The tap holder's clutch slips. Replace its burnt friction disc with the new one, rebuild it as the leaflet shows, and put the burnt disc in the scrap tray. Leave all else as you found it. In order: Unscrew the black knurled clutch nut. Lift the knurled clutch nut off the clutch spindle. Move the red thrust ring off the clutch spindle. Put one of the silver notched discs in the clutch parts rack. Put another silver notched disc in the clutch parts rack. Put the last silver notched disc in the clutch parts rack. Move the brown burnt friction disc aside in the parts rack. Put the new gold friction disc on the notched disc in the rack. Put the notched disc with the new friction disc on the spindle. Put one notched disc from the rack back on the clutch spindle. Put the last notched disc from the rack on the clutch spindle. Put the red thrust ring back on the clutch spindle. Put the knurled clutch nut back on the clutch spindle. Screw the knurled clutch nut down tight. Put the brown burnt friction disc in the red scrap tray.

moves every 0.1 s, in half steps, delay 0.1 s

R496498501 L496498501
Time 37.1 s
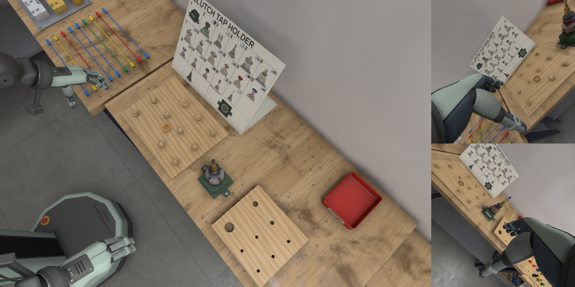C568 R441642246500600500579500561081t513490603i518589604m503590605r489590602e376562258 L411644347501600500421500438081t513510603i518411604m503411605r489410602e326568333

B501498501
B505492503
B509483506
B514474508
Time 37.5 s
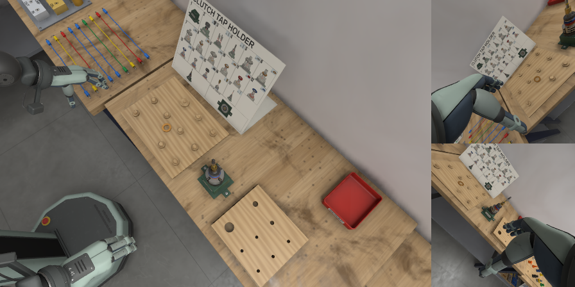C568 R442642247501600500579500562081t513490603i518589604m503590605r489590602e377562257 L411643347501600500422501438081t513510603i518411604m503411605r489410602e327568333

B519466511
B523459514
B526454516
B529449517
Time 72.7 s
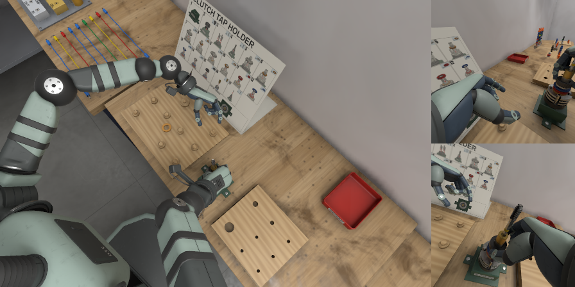C568 R496679303479589541588500547017t513519604i513560605m506537556r492534550e501594221 L491677344511571430401501486032t513491605i513430605m505463562r491466556e397630343

R507494503502414500500t501520495i502479494r500501498e561570428
R507494504500402498500m500501498
R506494507500390498500
R504496509500384500500
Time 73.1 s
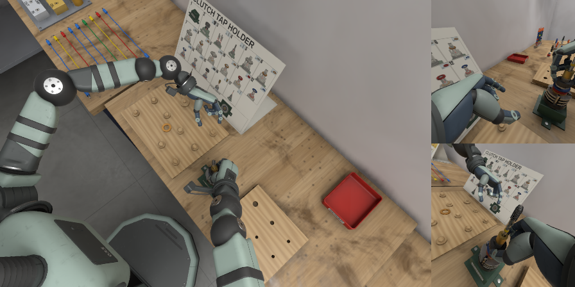C568 R496679303459589520544500590017t513519604i512560605m506537553r492534548e514608206 L491677344511571430401501486032t513491605i513430605m505463562r491466556e397629343

R502498508498384500500t501520494r500501499
R499498506498388500500
R497498505498400500500
R497498503498424500500
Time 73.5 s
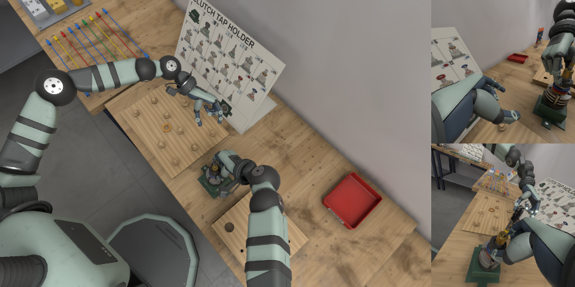C568 R497679303458589483464500593017t513519605i512559605m506538553r492535547e516612221 L491677344511571430401501486032t513491605i513430605m505463562r491466556e397630343

R498498500498450500500
R498498499498474500500t499516496i503483496r500501500
Rt498509498i502489498
Rt498508498i502490498
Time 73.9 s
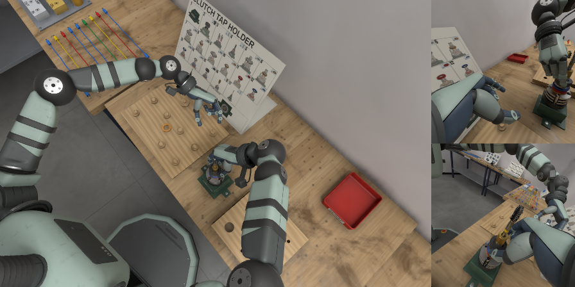C568 R497679303467589468430500571017t513519605i512559605m506538553r492536547e513613235 L491677344511571430401501486032t513491605i513430605m505463562r491466556e397629343

hold
hold
Rt500506499i501493499
R500500498500506500500t500502500i500499500
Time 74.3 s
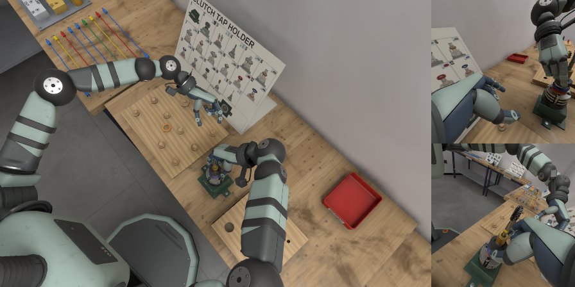C568 R497679303467589467430500571018t512518604i513560606m506538553r492537547e512613235 L491677344511571430401501486032t513491605i513430605m505463562r491466556e397629343

R500498498500516500500t500499500i500501500
R501498496500528500500
R501498494502554500500t500499500i500501500
R503496493502582500500
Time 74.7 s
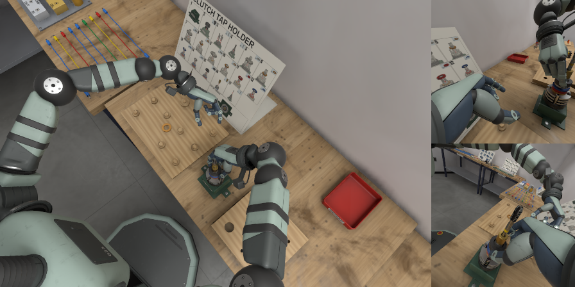C568 R497679303462589473442501581021t512517605i513562606m506538553r492537547e515612227 L491677344511571430401501486032t513491605i513430605m505463562r491466556e397630343

R502494489502602500500t500496500i500503500e518498393
R499496488500612500500i500504500e507498400
R498496490502616500500e494488430
R494498493502614500500e481470470
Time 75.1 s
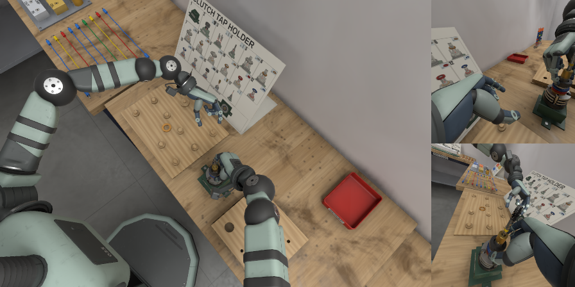C568 R497678302454589506514501599026t512514605i513566606m506538553r492537547e516611207 L491677344511571430401501486032t513491605i513430605m505463562r491466556e397630343

R493498496502602500500t501500500m500499503r500499502e476464512
R493498497502590500500i500499500m500499506r500498505e466454549
R493498497502584500500t501501500m500498506r500498505
R491500498500580500500m500500506r500498505
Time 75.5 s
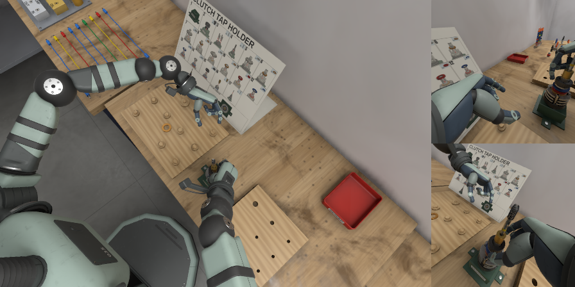C568 R497678302467588533571500570026t512513605i513566606m506537555r492535549e512604209 L491677344511571430401501486032t513491605i513430605m505463562r491466556e397630343

R490500500500578500500m500500504r500499504
R488502501500582500500i500499499
R490502502500594500500m500500502e371476633
R490502502500606500500r500500501e371500625
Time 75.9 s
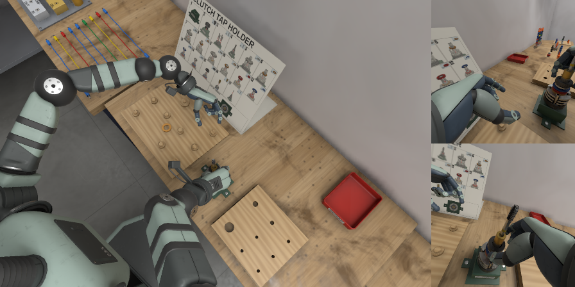C568 R496678302495588547599499511024t513514605i513565605m506537561r492534555e484589239 L491677344511571430401501486032t513491605i513430605m505463562r491466556e397630343

R490504502500608500500e393526612
R490504502500602500500e426544596
R492504502500580502500
R494504499500556502500
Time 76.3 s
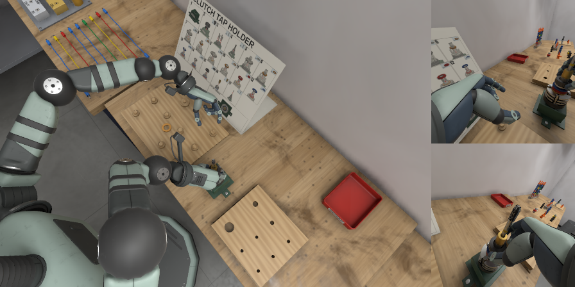C568 R496678303526588540585499447024t513514605i513564605m505536563r492534555e469593255 L491677344511571430401501486032t513491605i513430605m505463562r491466556e397630343

R497502497500530500500
hold
R500498498
hold
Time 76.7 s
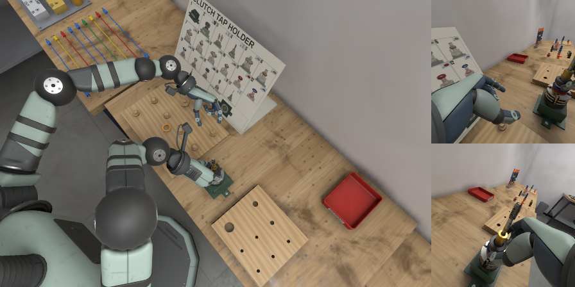C568 R496678303536588532568499426024t513514605i513564605m505536563r492534555e464597261 L491677344511571430401501486032t513491605i513430605m505463562r491466556e397630343

Rt500502500i500499500
Rt500505500i500496500
R501500498500498500500e494498499
R501498496500496500500t500505500i500496500
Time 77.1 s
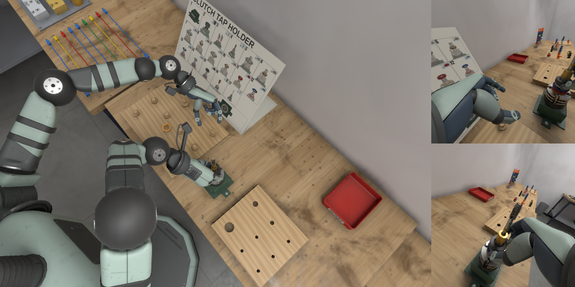C568 R496678303536588532568499427020t513517605i513562605m506536563r492534555e464597261 L491677344511571430401501486032t513491605i513430605m505463562r491466556e397630343

R499498496500492500500t500501500i500501500
R501498496500482500500t500507498i500494499m500500499r500500499
R501498496500466500500t501514496i502486497m500500497r500500498
R504498493500442500500t501519495i502480495r500500497
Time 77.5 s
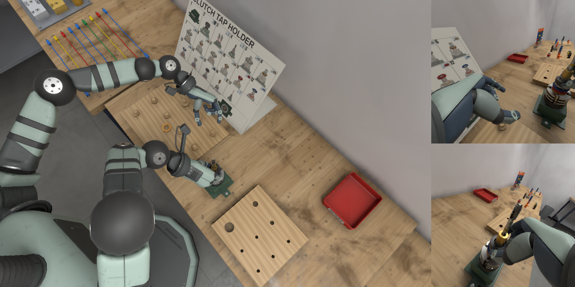C568 R496678303532588535575499434018t513519604i512561605m506537562r492534555e464596259 L491677344511571430401501486032t513491605i513430605m505463562r491466556e397630343

R506496492500418500500m500500497
R507496494500400500500t501519495i503481495m500500497r500500498
R507494494500392500500r500500498
R507494496500400500500m500500497r500500498
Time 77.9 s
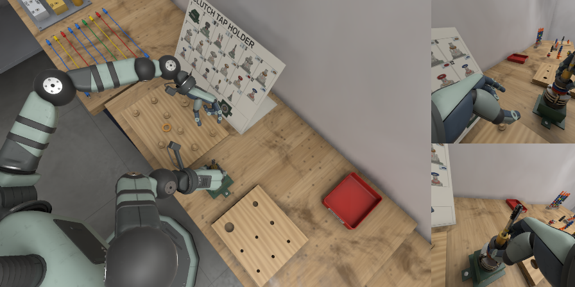C568 R496678303505588546600499491016t513520604i513560605m506537558r492534552e475589246 L491677344511571430401501486032t513491605i513430605m505463562r491466556e397630343

R508494498500412500500r500500498e634536380
R506492499500418500500e631560377
R508492498501418498500m500500498r500500498
R508492500501420498500
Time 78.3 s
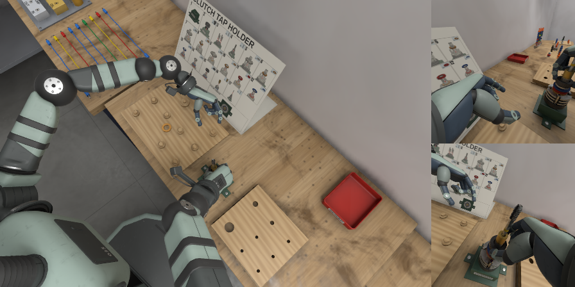C568 R496679303476589539585500552016t513520604i513560605m506537556r492534550e501594221 L491677344511571430401501486032t513491605i513430605m505463562r491466556e397630343

R507492503500414500500e560570430
R506494507500402500500m500501498r500501499
R506494507500388500500
R504494507500382500500
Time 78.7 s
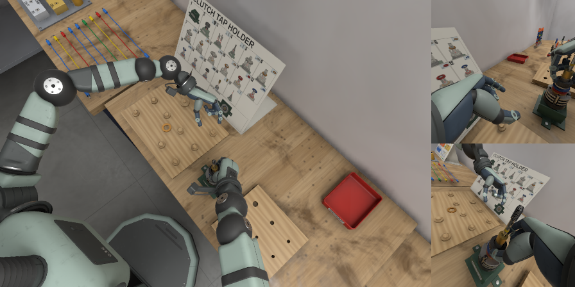C568 R496679303456589511524500597016t513520604i513560605m506537553r492534548e516610207 L491677344511571430401501486032t513491605i513430605m505463562r491466556e397630343

R502496508500382500500
R498496509500390500500r500501499
R497498507500402500500
R497498503498424500500
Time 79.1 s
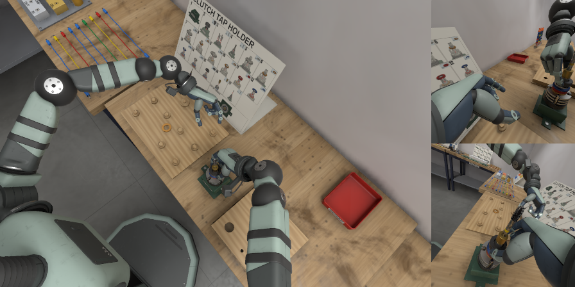C568 R497679303459589480456500590016t513520604i514560605m506538553r492535548e516612221 L491677344511571430401501486032t513491605i513430605m505463562r491466556e397630343

R496498501498448500500
R496498499498474500500
R498498499500492500500
hold
